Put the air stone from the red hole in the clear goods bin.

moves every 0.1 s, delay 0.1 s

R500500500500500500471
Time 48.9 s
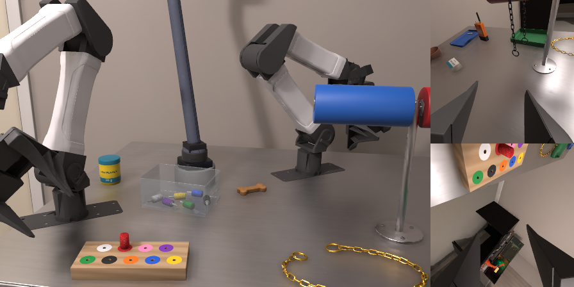C516 R444567386570548448570438536075 L602562474537545419409532476075

R502498503502499503500
R505495507504497507500
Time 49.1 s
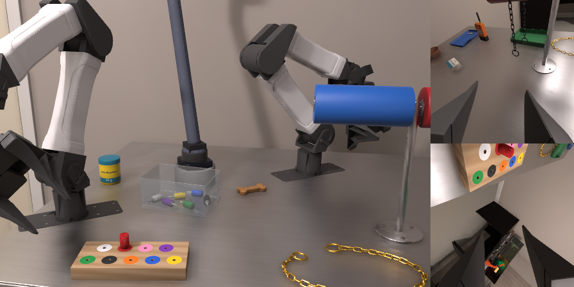C516 R444567386570549448570438536051 L602562474537545419408532476075

R510492513506495513500
R516489520507493520500
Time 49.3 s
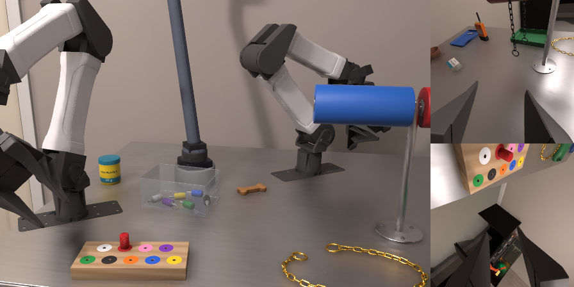C516 R445566387569553451572440535046 L602562474537545419408532476075

R520490528506493525500
R522491534503494528500
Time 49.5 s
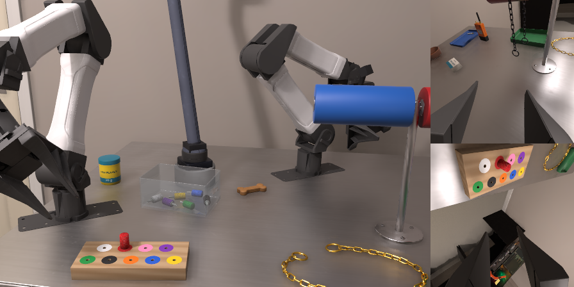C516 R448564391564564457577448536046 L602562474537545419408532476075

R523497539497496529500
R525504541491497528500
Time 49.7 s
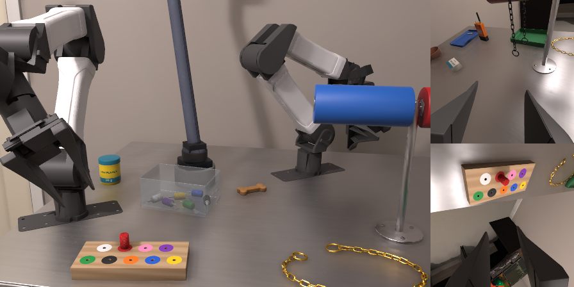C516 R453563397554575460583461539046 L602562474537545419408532476075

R525515533483499523500
R522530522478501517500
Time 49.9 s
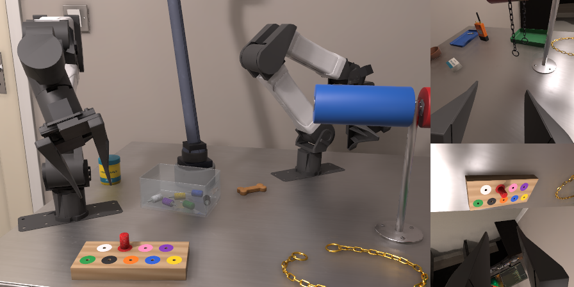C516 R457564404542580457588478542046 L602562474537545419408532476075

R517535508478502509500
R512530498481502503500
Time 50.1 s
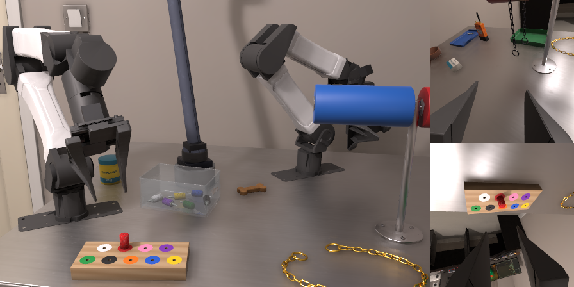C516 R461570407533577446589492544046 L602562474537545419408532476075

R507519494486501500500
R504510496
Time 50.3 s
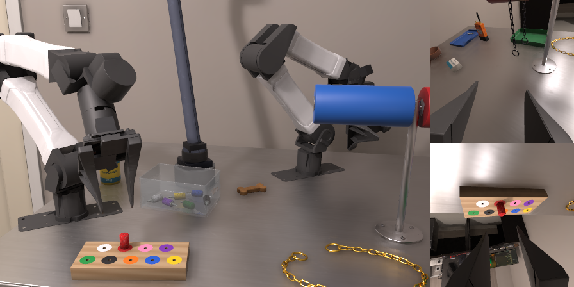C516 R463575406531571438590498543046 L602562474537545419408532476075

hold
hold
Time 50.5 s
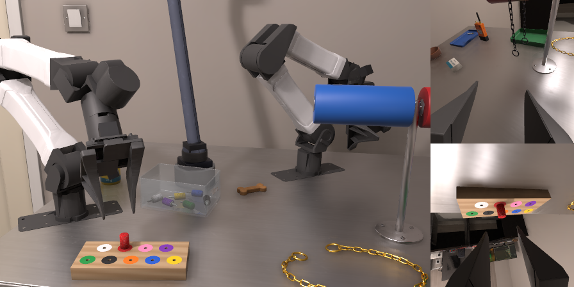C516 R464576406532569435590500544046 L602562474537545419408532476075

R500503500
R501510497499500501500
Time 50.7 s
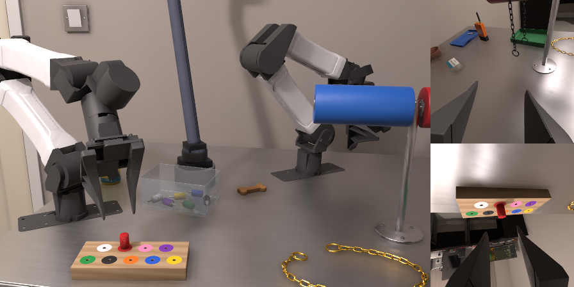C516 R464576406532569435590500544046 L602562474537545419408532476075

R503518494499498501500
R506523491499497501500
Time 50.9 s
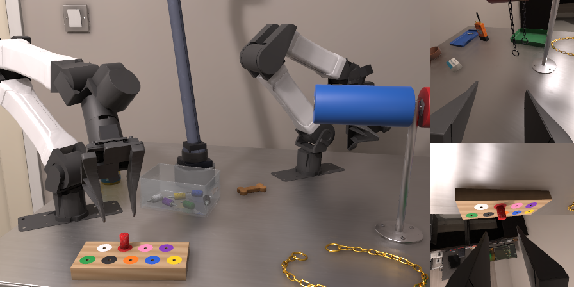C516 R464578405531569435590501544046 L602562474537545419408532476075

R506526490499497502500
R505523490
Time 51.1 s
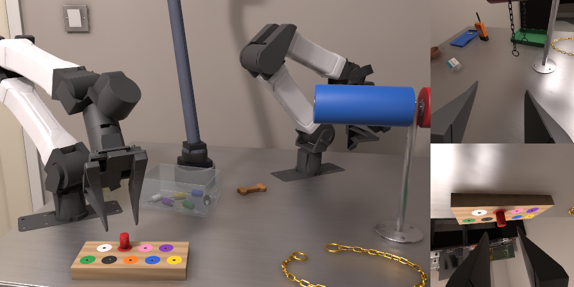C516 R465582404532569435589502546046 L602562474537545419408532476075

R504519491
R503513494500499501500
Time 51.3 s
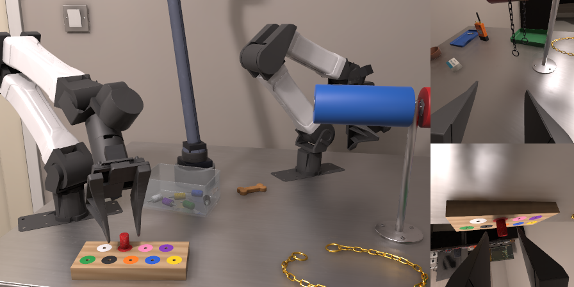C516 R466585402533568435588503547046 L602562474537545419408532476075

hold
hold
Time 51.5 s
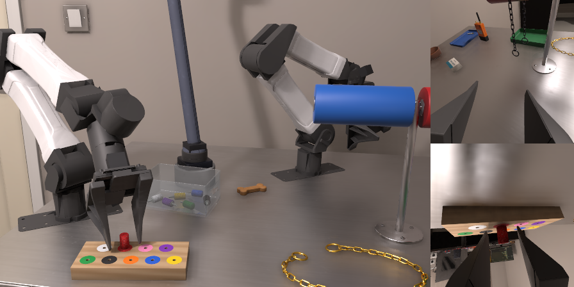C516 R466587401533569435588503547046 L602562474537545419408532476075

hold
R499502500501500500460
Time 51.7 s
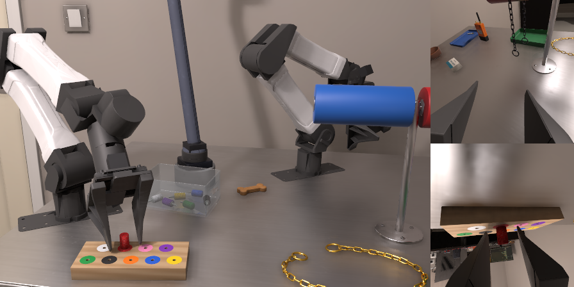C516 R467587401533568435588503547046 L602562474537545419408532476075

R499502500501500500460
R499502500500500500467
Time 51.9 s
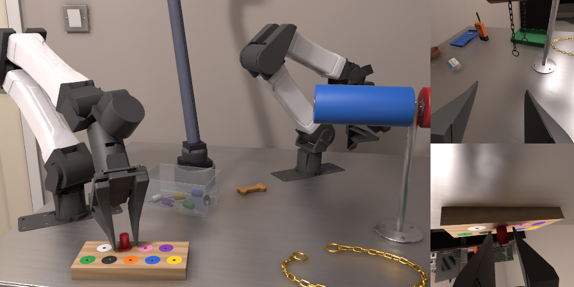C516 R466588401533569435588503547022 L602562474537545419408532476075

hold
hold
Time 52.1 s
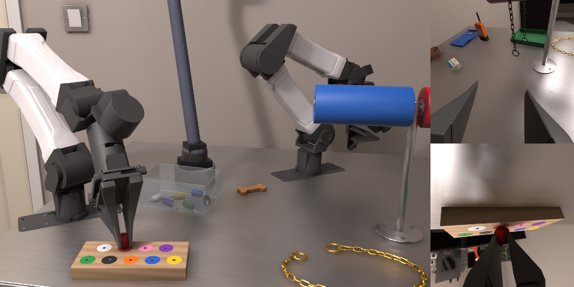C516 R467588401533568435588503547014 L602562474537545419408532476075

hold
R499497501
R499491501
R499481500500500501500
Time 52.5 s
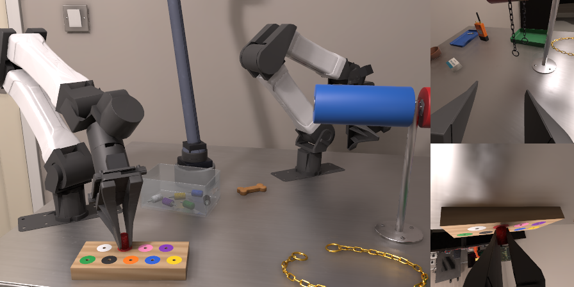C516 R467587401533568435588503547014 L602562474537545419408532476075

R500472500
R501462503
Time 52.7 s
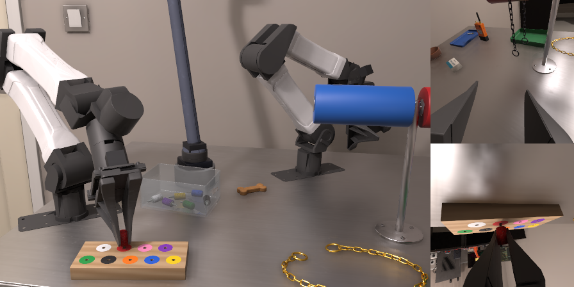C516 R466585401533569435588503547014 L602562474537545419408532476075

R503457508500498501500
R507455518502492503500
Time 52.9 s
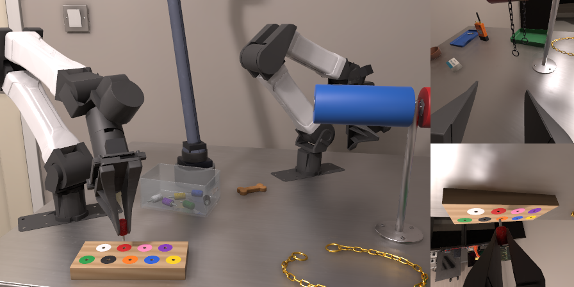C516 R466580401532569435588503547014 L602562474537545419408532476075

R512458529504485507500
R516467540506478510500
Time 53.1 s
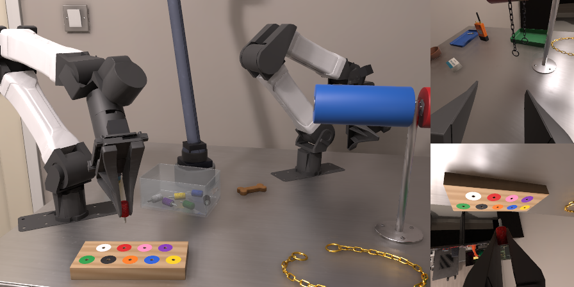C516 R468572404534570437586504551014 L602562474537545419408532476075

R519477548507473512500
R519487552507471514500
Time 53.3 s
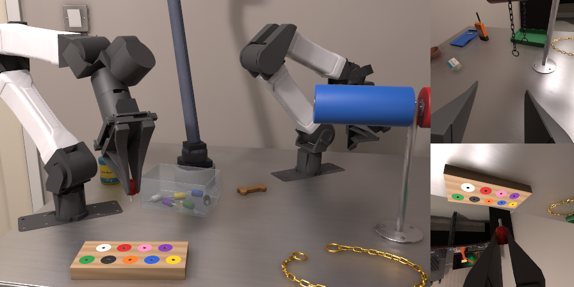C516 R471566410537574444579506561014 L602562474537545419408532476075

R519494554507470514500
R519500556508469514500
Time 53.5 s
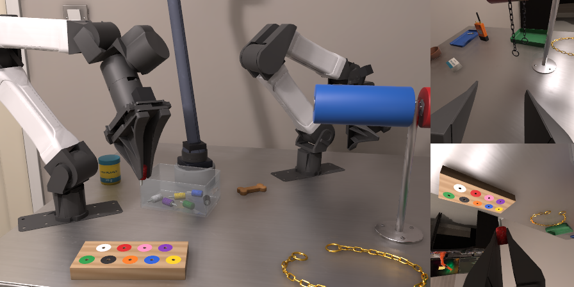C516 R474563419540579454567509574014 L602562474537545419408532476075

R519504557508470514500
R519506557508470514500
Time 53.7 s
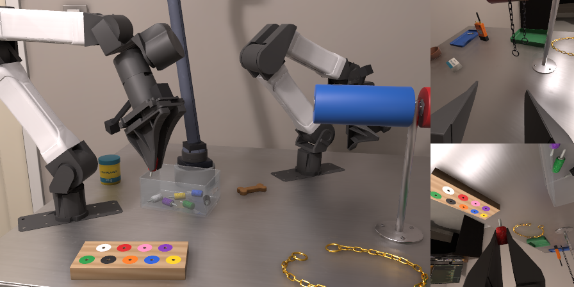C516 R477563428541585466551510586014 L602562474537545419408532476075

R518507557508469514500
R517510554508470513500
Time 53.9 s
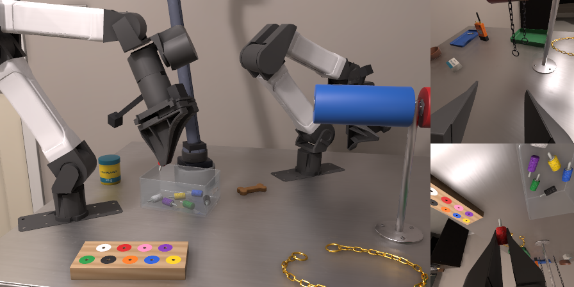C516 R481564438539589477534509594014 L602562474537545419408532476075

R515513550508471513500
R512515540506476511500
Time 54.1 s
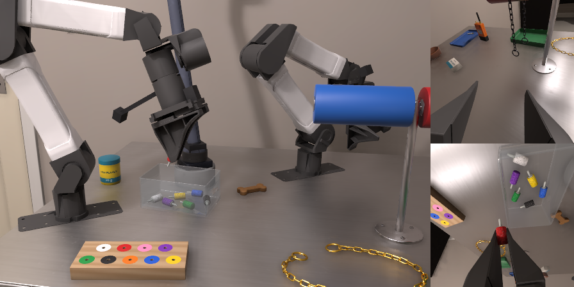C516 R484565447535593488515507599014 L602562474537545419408532476075

R509514529505482508500
R506509517503490504500
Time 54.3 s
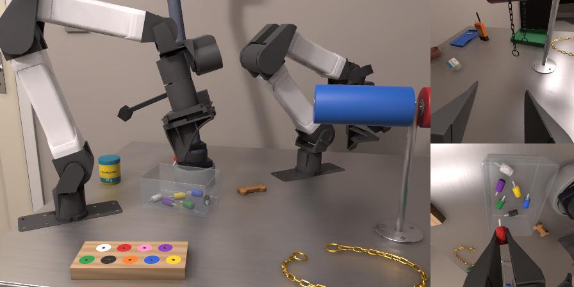C516 R486568455529596497499503600014 L602562474537545419408532476075

R504504509502495502500
hold
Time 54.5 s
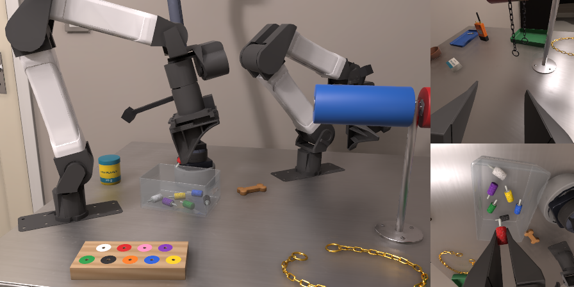C516 R487570458526597501492501600014 L602562474537545419408532476075

R502499502
R502501501
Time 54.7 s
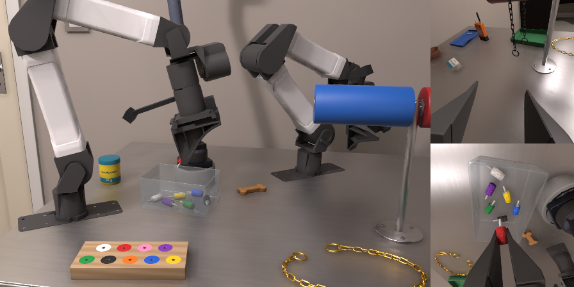C516 R488571459525597502491500600014 L602562474537545419408532476075

R506508500500498499500
R510518498
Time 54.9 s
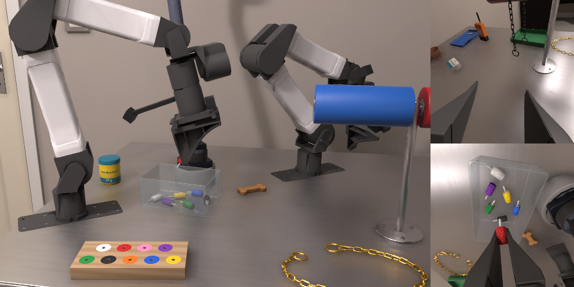C516 R488571459525597502491500600014 L602562474537545419408532476075

R509533498501498499500
R506543497501498499500
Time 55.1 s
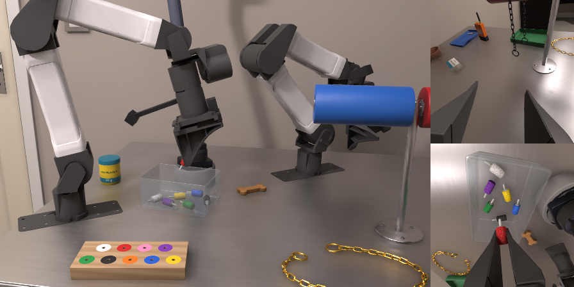C516 R489573459526597502490500599014 L602562474537545419408532476075

R502545499501498499500
R500540500
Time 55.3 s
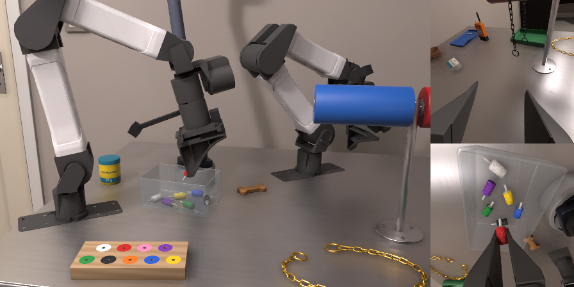C516 R491580458527596503489500599014 L602562474537545419408532476075

R500532500
R500526499
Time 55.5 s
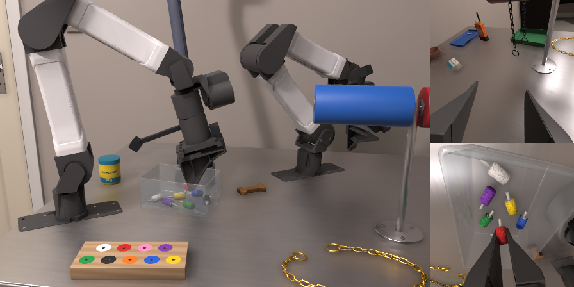C516 R491587458527596504488500599014 L602562474537545419408532476075

R500517499
R499512499
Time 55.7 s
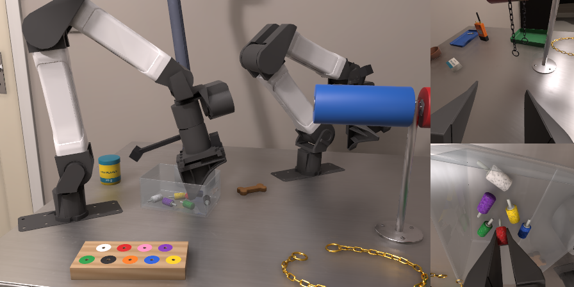C516 R491591458528596504488499599014 L602562474537545419408532476075

hold
hold
R499512499500500501512
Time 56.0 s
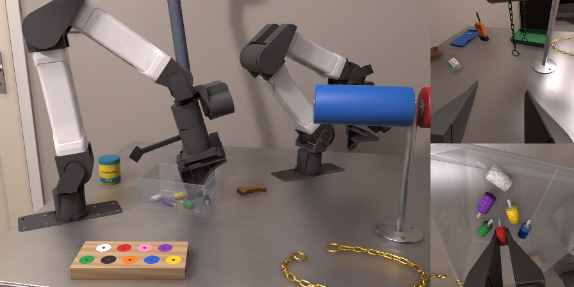C516 R491591458528596504488499599014 L602562474537545419408532476075

hold
hold
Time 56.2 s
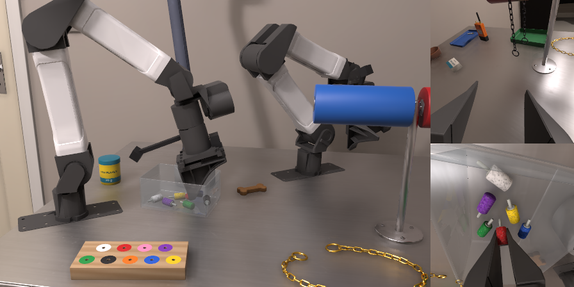C516 R491591458528596504488499599014 L602562474537545419408532476075

hold
R499501499
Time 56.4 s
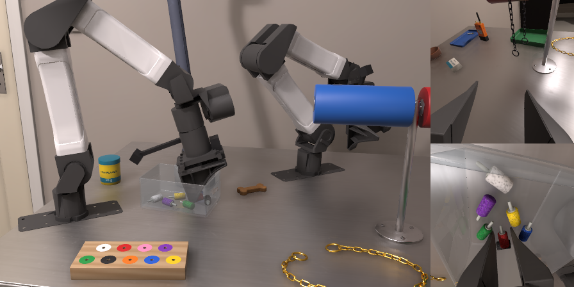C516 R491592458527596504488499599026 L602562474537545419408532476075

R499492499
R499478498
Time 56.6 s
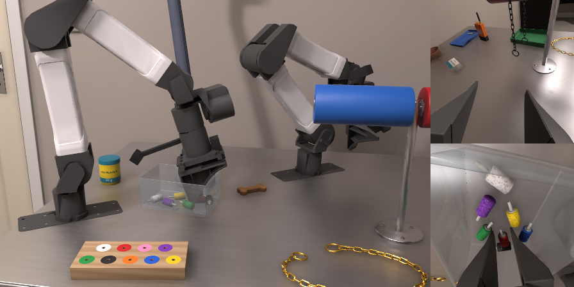C516 R491592458528596504488499599026 L602562474537545419408532476075

R500461499
R502448499
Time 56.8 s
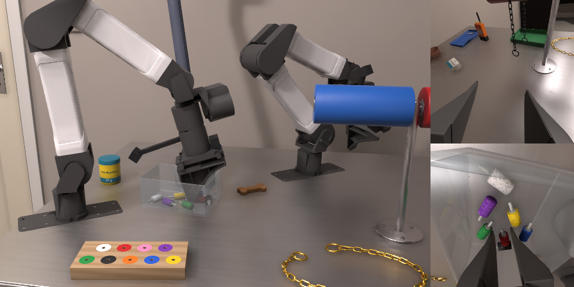C516 R490590458526597504488499599026 L602562474537545419408532476075

R502443500
R499444500
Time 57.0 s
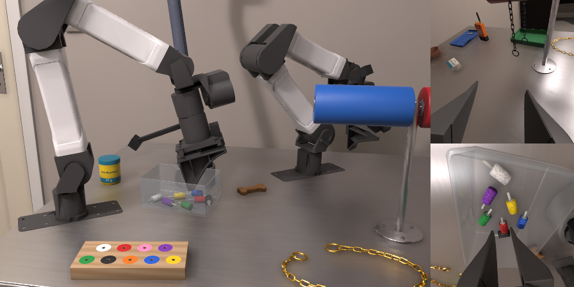C516 R491582458527596504488499599026 L602562474537545419408532476075

R497446499
R495453498
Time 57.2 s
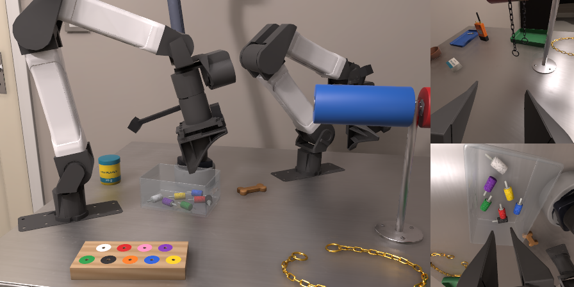C516 R491572458527596504488499599026 L602562474537545419408532476075

R495462500
R496474500
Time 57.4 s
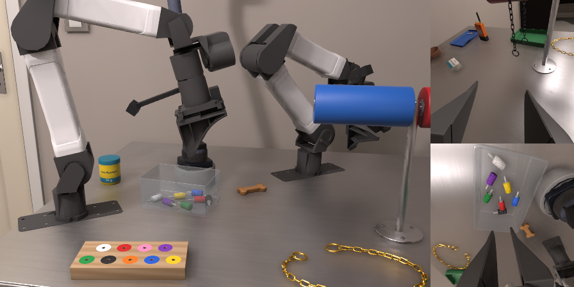C516 R490564457527596504488499599026 L602562474537545419408532476075

R498485500
hold
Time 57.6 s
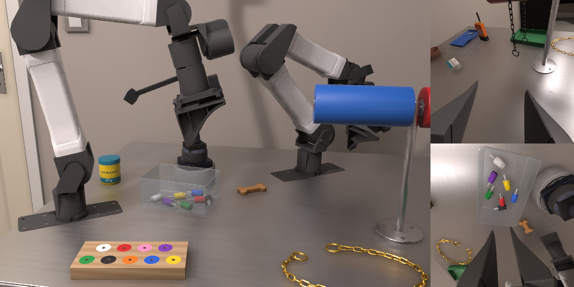C516 R490559457526596504488499599026 L602562474537545419408532476075

R500496500
hold
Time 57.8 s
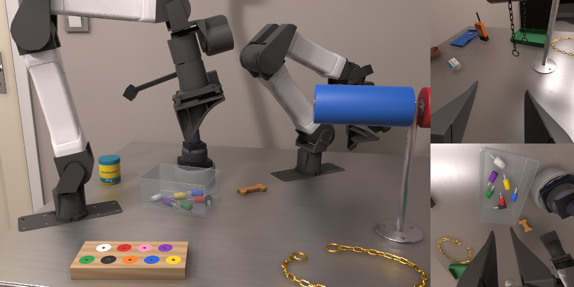C516 R489558457526596504488499599026 L602562474537545419408532476075

hold
hold
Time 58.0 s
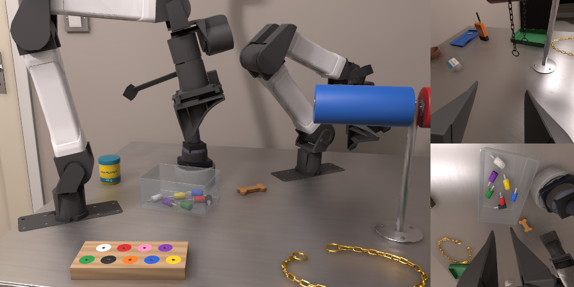C516 R489558457526596504488499599026 L602562474537545419408532476075

hold
hold
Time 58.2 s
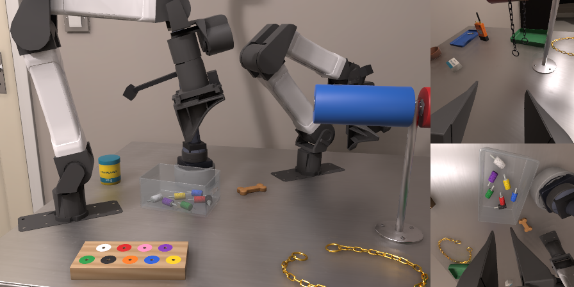C516 R489558457526596504488499599026 L602562474537545419408532476075

hold
hold
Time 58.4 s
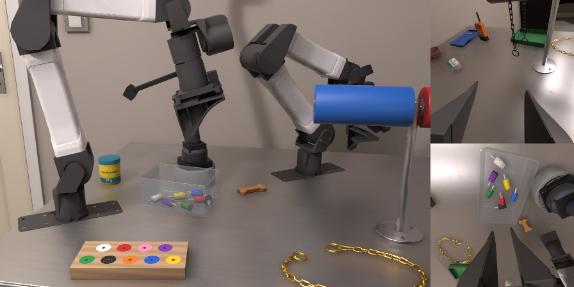C516 R489558457526596504488499599026 L602562474537545419408532476075

hold
hold
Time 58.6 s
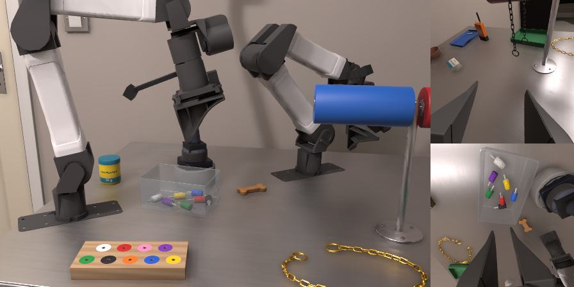C516 R489558457526596504488499599026 L602562474537545419408532476075

done
